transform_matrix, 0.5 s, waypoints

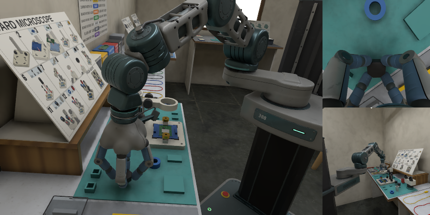R 620 -152 818, 0 0 -100, 67 74 0, 33, tips 0 -26 156, 26 0 157, 0 27 157, -26 0 157. Base. Camera 868 204 1215, -64 -63 -43, -72 69 7
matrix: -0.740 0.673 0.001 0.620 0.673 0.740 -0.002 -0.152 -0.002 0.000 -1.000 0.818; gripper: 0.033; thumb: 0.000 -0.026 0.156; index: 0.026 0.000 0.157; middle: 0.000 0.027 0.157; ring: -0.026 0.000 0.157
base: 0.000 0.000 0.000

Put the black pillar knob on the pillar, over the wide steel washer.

matrix: -0.955 0.297 -0.002 0.584 0.297 0.955 0.001 -0.189 0.002 0.000 -1.000 0.905; gripper: 0.019; thumb: 0.000 -0.015 0.152; index: 0.009 0.000 0.149; middle: 0.000 0.009 0.149; ring: -0.009 0.000 0.149
